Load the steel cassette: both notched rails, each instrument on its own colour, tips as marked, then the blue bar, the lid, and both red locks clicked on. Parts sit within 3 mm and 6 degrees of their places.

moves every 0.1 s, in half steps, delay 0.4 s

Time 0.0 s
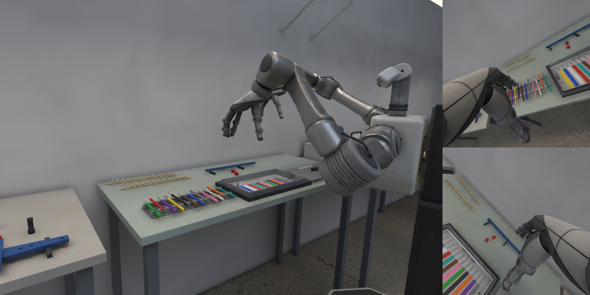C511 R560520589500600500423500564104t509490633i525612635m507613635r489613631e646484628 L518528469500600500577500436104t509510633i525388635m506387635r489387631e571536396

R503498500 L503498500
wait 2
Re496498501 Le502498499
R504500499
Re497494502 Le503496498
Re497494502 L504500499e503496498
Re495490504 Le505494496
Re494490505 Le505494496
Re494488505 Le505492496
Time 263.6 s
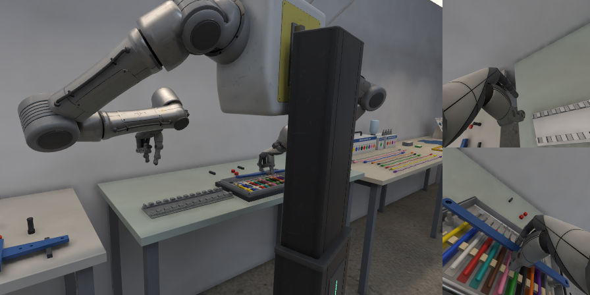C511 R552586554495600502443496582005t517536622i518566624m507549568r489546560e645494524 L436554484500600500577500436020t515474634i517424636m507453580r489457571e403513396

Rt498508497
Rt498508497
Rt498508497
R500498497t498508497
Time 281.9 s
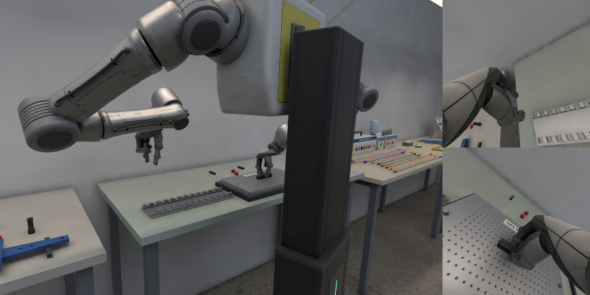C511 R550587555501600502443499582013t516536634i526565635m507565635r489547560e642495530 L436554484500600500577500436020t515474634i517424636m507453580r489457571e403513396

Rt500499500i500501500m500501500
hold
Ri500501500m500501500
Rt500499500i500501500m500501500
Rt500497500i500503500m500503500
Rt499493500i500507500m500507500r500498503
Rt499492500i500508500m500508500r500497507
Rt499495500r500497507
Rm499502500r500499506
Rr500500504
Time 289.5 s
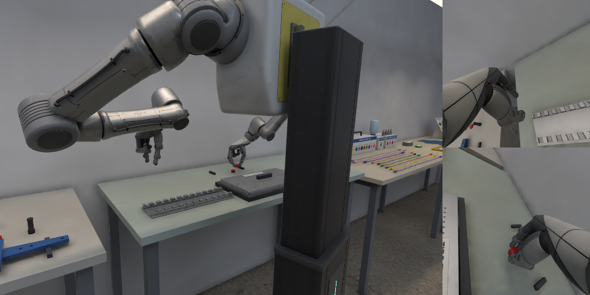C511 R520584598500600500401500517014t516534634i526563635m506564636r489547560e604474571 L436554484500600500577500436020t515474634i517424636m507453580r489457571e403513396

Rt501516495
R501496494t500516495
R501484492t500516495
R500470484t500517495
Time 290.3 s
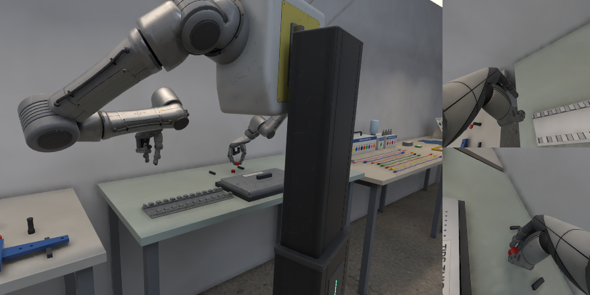C511 R521581597500600500401500516014t516534634i526563635m506564636r489547560e605472571 L436554484500600500577500436020t515474634i517424636m507453580r489457571e403513396

R492498384t501522493i498491497m500487494
R494498385t501523492m499486493
R492498384t501522492
R492498384t501523492
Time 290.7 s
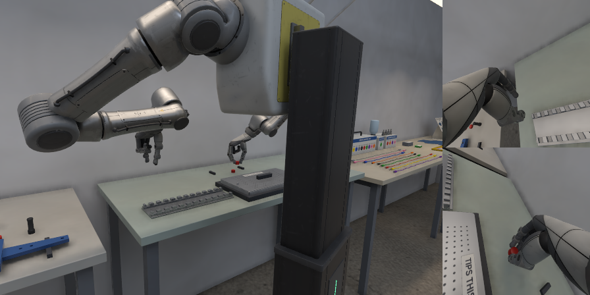C511 R520578581500600500401500516014t516534634i526563635m507564636r489547560e611472568 L436554484500600500577500436020t515474634i517424636m507453580r489457571e403513396

R492500384t501522493
R494500385t501522493
R493504391t501522492
R494510405t501522492
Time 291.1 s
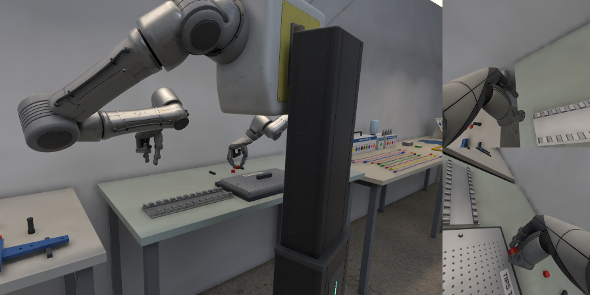C511 R518578558500600500401500517013t516534634i526562635m506564636r489547560e617481562 L436554484500600500577500436020t515474634i517424636m507453580r489457571e403513396

R496520437t501522493
R498526468t500522493
R499520488t500519494i498493497m500488494
R501510494t500516495i499495498m500489495
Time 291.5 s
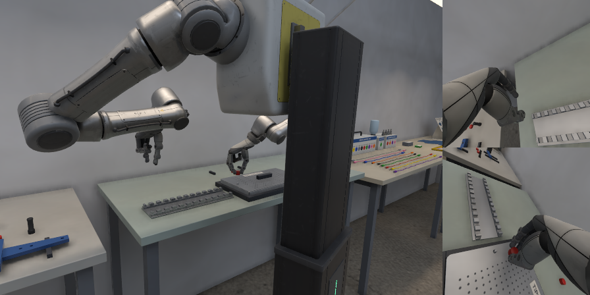C511 R517578536500600500401500517013t516534634i526562635m506564636r489547560e620493556 L436554484500600500577500436020t515474634i517424636m507453580r489457571e403513396

Rt500516495
Rt500516495i499494498
R502498499t500516495
Rt500517495
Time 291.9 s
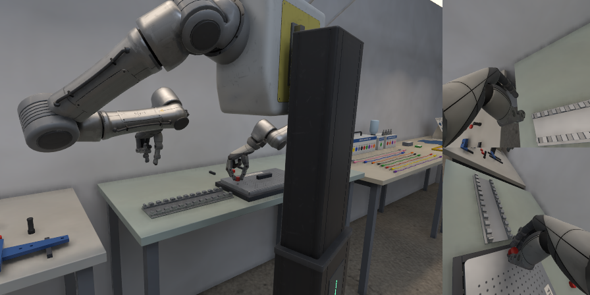C511 R517583530500600500401500516014t516534634i526563635m507564636r489547560e620501551 L436554484500600500577500436020t515474634i517424636m507453580r489457571e403513396

Rt500517495
Rt500517495
Rt500516495
Rt500516495
R500500497t499517495
Rt499517495i499495498
Rt499517495
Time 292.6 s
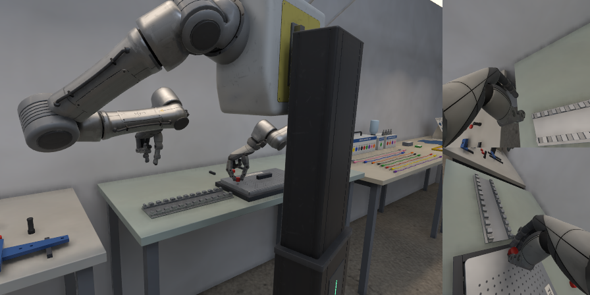C511 R517583530500600500401500516014t516533634i526563635m507564636r489547560e620501551 L436554484500600500577500436020t515474634i517424636m507453580r489457571e403513396

Rt499517495
R502500499t499516495
R502504499t499516495
R502508499t499516495
R500510497t499517495
R500510497t499517495
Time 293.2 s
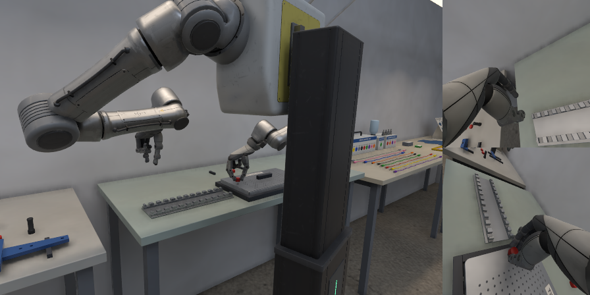C511 R517583530500600500401500516014t516533634i526563635m507564636r489547560e620502551 L436554484500600500577500436020t515474634i517424636m507453580r489457571e403513396

R500512497t499517496
R500510497t499516496
Rt499517495i499495499
Rt500518494
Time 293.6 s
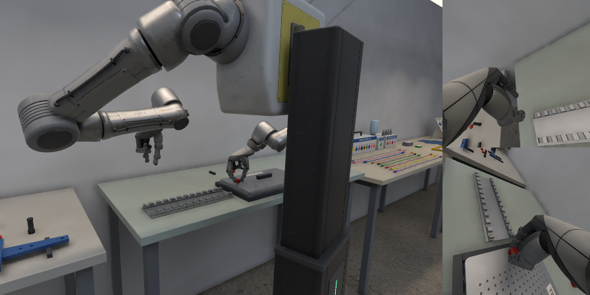C511 R517585530500600500401500516014t516533634i526563635m507564636r489547560e620503551 L436554484500600500577500436020t515474634i517424636m507453580r489457571e403513396

Rt500520493i498494498m499488494
Rt500522492i498493497m499486493
Rt500511497i499496499m500493497
Rt500500501i501500500m501500500
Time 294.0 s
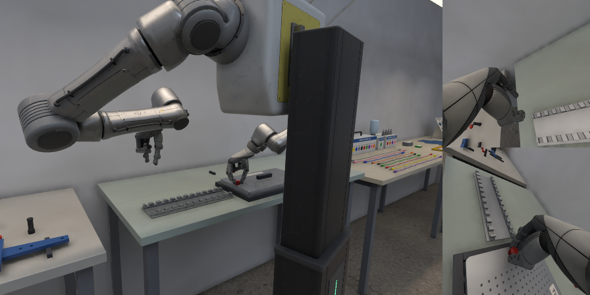C511 R517586530500600500401500516014t516533635i526563635m507564635r489547560e620504550 L436554484500600500577500436020t515474634i517424636m507453580r489457571e403513396

Rt500499500i500501500m500501500
Ri500501500m500501500
Rt500500499i500501500m500501500
Rt500499500i500502500m500501500
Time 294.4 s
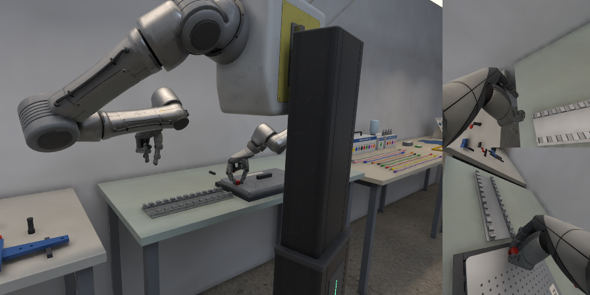C511 R517587530500600500401500516014t516533634i526563635m507564635r489547560e620504550 L436554484500600500577500436020t515474634i517424636m507453580r489457571e403513396

Rt499496500i500506500m500505500
Rt499494500i500509500m500509500r500498505
Rt500497500i500507500m500506500
Rt500500499r500499506
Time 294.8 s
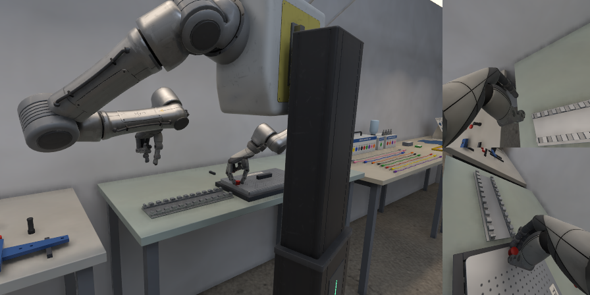C511 R517587530500600500401500516018t515531635i526564635m507566636r489547560e620504550 L436554484500600500577500436020t515474634i517424636m507453580r489457571e403513396

Rt500502500i499500500r500499506
hold
R500492500t500501500r500499504
R500480500r500499502
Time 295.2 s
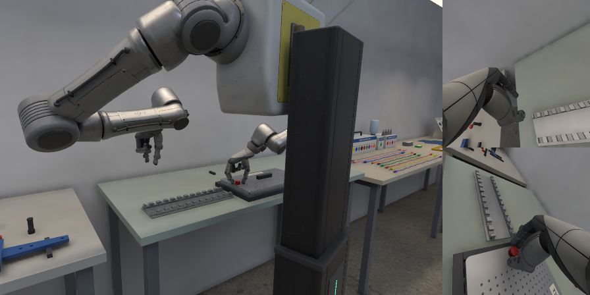C511 R517587530500600500401500516030t515526635i526572635m507573636r489545564e620504550 L436554484500600500577500436020t515474634i517424636m507453580r489457571e403513396

R494474499
R482478499
R474488503
R472498504
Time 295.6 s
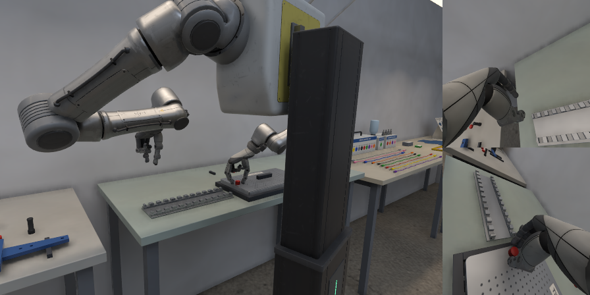C511 R517586530500600500401500516029t515528635i525572635m507573636r489544570e620504550 L436554484500600500577500436020t515474634i517424636m507453580r489457571e403513396

R480506503
R490510500
R499514498
R502520499
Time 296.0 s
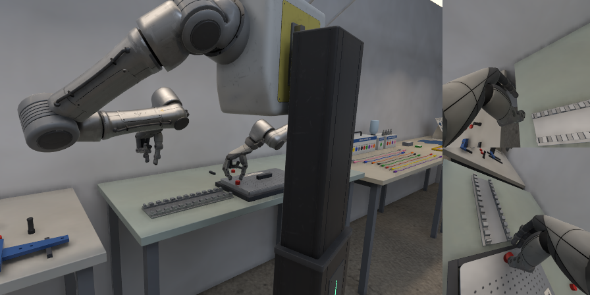C511 R514583530500600500401500516028t515529634i525572635m507573636r489543571e617503552 L436554484500600500577500436020t515474634i517424636m507453580r489457571e403513396

R503524500t500502500
R501528502
R503530500
Rt500503501
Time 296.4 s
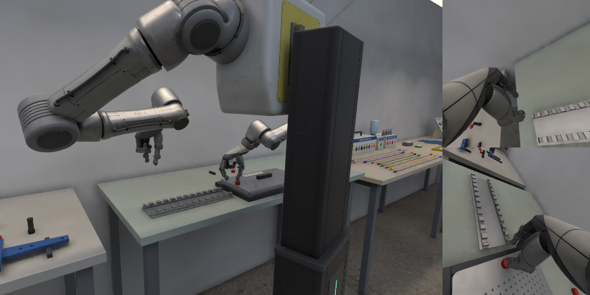C511 R511583531500600500401501516030t515527634i525572635m507573636r489543571e615505553 L436554483500600500577500436020t515474634i517424636m507453580r489457571e403513396

R503522500e504512489
R503510500t500504501
R507500499
R515494496
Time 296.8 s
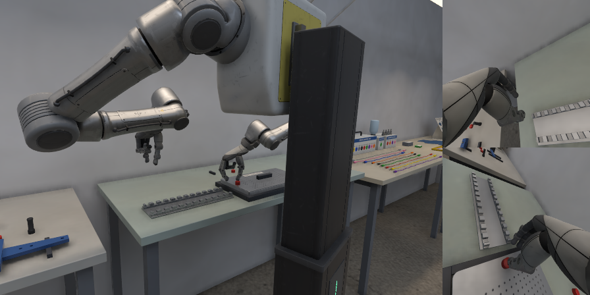C511 R511584531502600500401502516030t515527634i525572635m507573636r489543571e614505554 L436554483500600500577500436020t515474634i517424636m507453580r489457571e403513396

R525494493
R533500490t500499500
R528512491t500498500
R515522493
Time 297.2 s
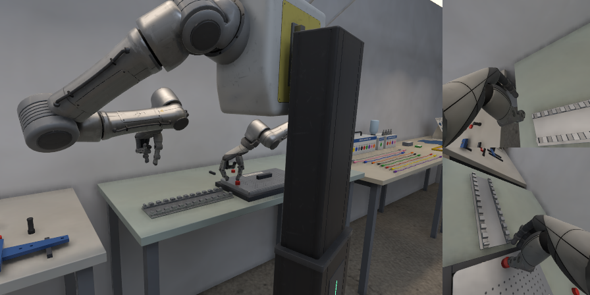C511 R511583531502600499401502516028t515529635i525572635m507573636r489543571e614504554 L436554484500600500577500436020t515474634i517424636m507453580r489457571e403513396

R503522498
R499512498
hold
hold
